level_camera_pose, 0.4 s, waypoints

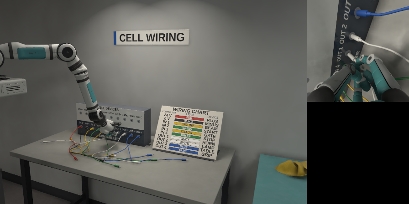R -266 569 1652, 33 70 63, -78 58 -23, 16, tips 0 29 98, 6 -3 141, -7 -11 122, -4 5 142, -26 -8 109. Base. Camera 643, 0 20 98, 100 -1 0
R434642663533570563422558477016t500500500i500500500m500500500r500500500l500500500 B500500500

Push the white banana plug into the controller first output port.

R435642666532570564422558476014t500499502i492503495m498498496r505493494
